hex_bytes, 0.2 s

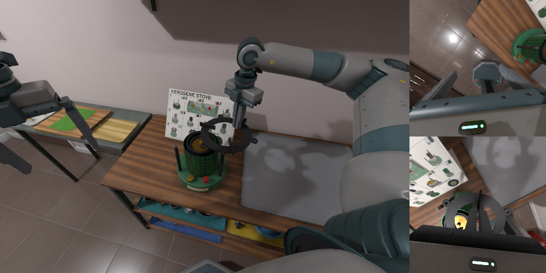R 129 391 471, 1 100 0, 60 0 -80, 6. L -350 292 238, 0 100 0, 84 0 55, 128. Base. Camera 688, 0 70 72, 100 0 0

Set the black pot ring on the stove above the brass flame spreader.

6466C47EA8037FE99FFFF8027FA801800800800000800800800
